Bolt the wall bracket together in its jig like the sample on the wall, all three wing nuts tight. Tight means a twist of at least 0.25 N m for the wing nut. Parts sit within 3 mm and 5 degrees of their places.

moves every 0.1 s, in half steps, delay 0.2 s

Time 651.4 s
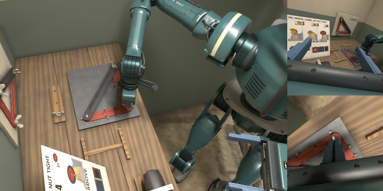C553 R505704392500600500499500400004e516624462 L563634310402509518517497598110e653694303

R497504499500588500500
R497504499500610500500
R497504499500606500500
R498504501500566500500
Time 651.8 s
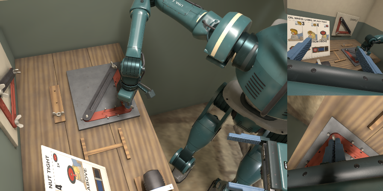C553 R505705392500600501457501410004e515624461 L563634310402509518517497598110e653694303

hold
hold
hold
R498504501500502500514
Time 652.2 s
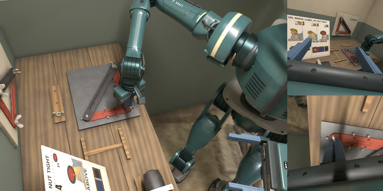C553 R505705392500600501426500433004e515624461 L563634310402509518517497598110e653694303

R498504501500502500512
hold
hold
R499498514500500500525
R496496543
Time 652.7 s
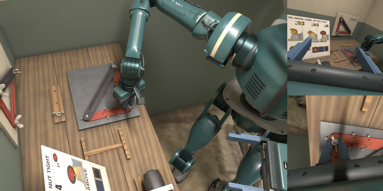C553 R504705392500600501425500434016e515624461 L562634310402509518517497598110e653694303

R503494555500494500500
R518496547500488500500
R531500524500484500500
R539502504502482499500
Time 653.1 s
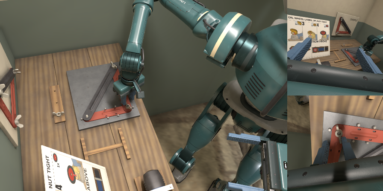C553 R504704399500600501426500433037e520619466 L563634310402509518517497598110e653694303

R538500486502480499500
R536500474499480498500
R525500466499480498500
R503500460500480500500
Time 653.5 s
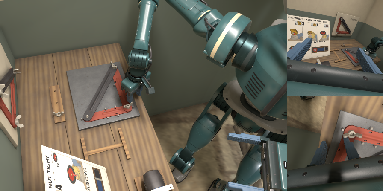C553 R511704401499600501435500424041e522616467 L562634310402509518517497598110e653694303

R480500463500482500500
R469500471499482498500
R458500486500480500500
R450500504498480501500
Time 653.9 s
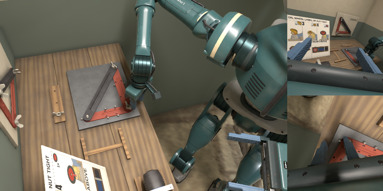C553 R512704394500600501447501415040e517622463 L563634310402509518517497598110e653694303

R452500521498482501500
R459500533501482502500e516488517
R478500539501482502500e522484524
R498500542500482500500
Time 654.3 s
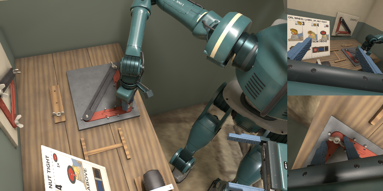C553 R503704394501600500460501409041e516622463 L563634310402509517517497598110e653694303

R517502536500482500500
R533502523500482500500
R541500505500482500500
R545500494502480499500
